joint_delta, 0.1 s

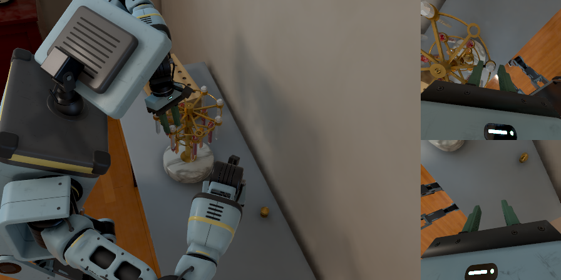R joints 116 49 -80 113 96 -84 -11, 479 -173 221, 6 25 -97, 97 -26 -1, 45. L joints -26 142 75 130 109 -66 36, 374 88 293, 16 -21 -96, -79 -61 1, 33. Torso joints 404. Base. Camera 282 -807 1220, 16 65 -74, 98 -18 5

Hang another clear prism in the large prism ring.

R500499500500500500501500 L534480521485554467470503 B500500500
